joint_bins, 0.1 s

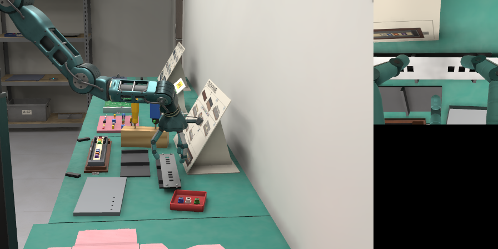R joints -10 35 54 39 -79 103, 568 157 73, 0 0 -100, -11 -99 0, 91, tips 0 -55 153, 46 27 152, -46 26 153. Torso joints 765. Base. Camera 1130 -1434 638, -30 92 -26, 95 31 1

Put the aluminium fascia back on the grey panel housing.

128 128 127 128 128 128 160 128 128 128 128 128 128 128 128 128 128 128 128 128
